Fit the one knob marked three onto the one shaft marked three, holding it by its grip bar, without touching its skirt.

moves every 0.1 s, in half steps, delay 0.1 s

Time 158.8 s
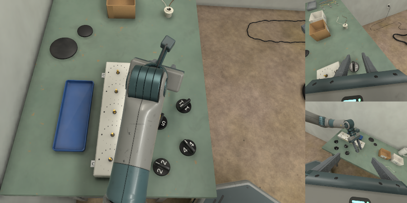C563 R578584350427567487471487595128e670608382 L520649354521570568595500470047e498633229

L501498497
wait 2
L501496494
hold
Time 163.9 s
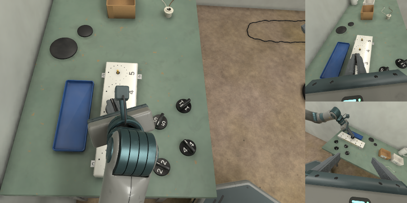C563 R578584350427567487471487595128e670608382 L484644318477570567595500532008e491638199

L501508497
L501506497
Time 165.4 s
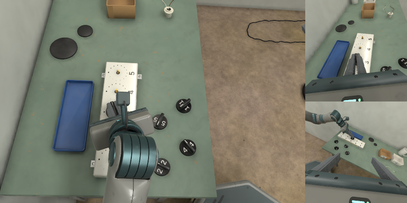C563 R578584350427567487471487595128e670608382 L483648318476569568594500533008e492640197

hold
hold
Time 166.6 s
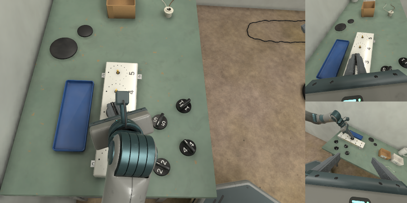C563 R578584351427567487471487595128e670608382 L483649318477571567594500533008e492640198

L501494497501500502522
hold
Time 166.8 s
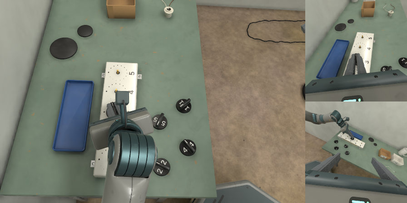C563 R578584351427567487471487595128e670608382 L483649318477571567594500533010e492640198

hold
hold
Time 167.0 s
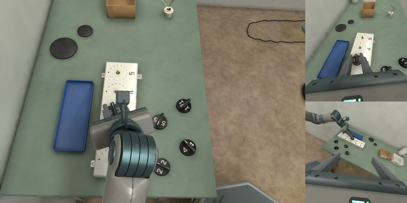C563 R578584350427567487471487595128e670608382 L483649318476570567594500533030e492640198

L501492494
L503478491
L507454478500500500512
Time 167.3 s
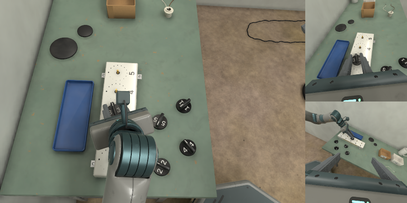C563 R578584350427567487471487595128e670608382 L483649318476570567594500533030e492640198

L513428465
L520410446500500500532
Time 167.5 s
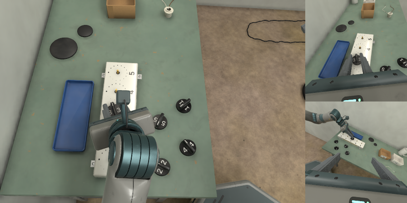C563 R578584351427567487471487595128e670608382 L484646317476570567594500533030e491639198

L525402428
L526408420500500500510
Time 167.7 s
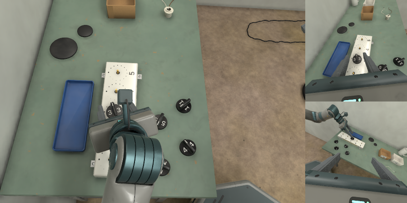C563 R578584351427567487471487595128e670608382 L485639313476570567594500533062e489636197

L528420419
L523436430
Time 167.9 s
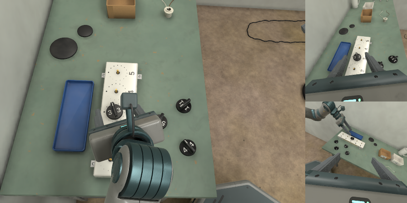C563 R578584350427567487471487595128e670608382 L488629305476570567594501533072e486631193

L518456447
L511472466
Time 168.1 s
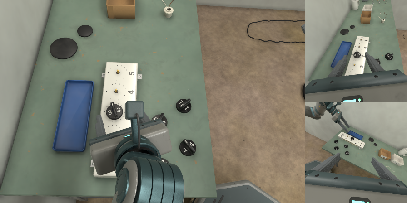C563 R578584350427567487471487595128e670608382 L490624299476570567594501533072e484628191

hold
hold
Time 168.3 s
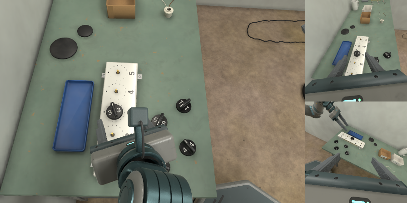C563 R578584350427567487471487595128e670608382 L491622297476570567594500533072e484628190

hold
hold
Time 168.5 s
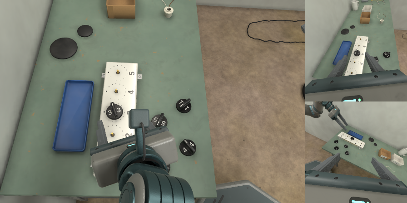C563 R578584351427567487471487595128e670608382 L491621297476570567594500533072e483627190

hold
hold
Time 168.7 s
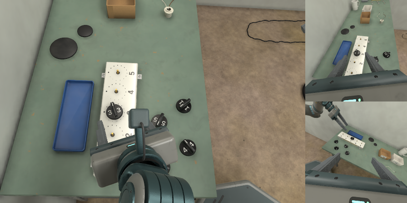C563 R578584350427567487471487595128e670608382 L491621297476570567594500533072e483627190

hold
hold
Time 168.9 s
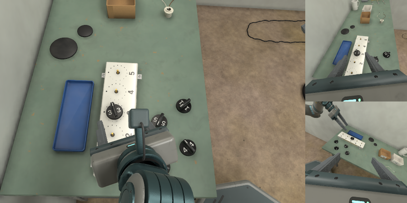C563 R578584350427567487471487595128e670608382 L491621297476570567594500533072e483627190

hold
hold
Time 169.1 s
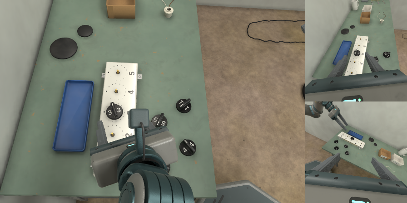C563 R578584350427567487471487595128e670608382 L491621297476570567594500533072e483627190

done
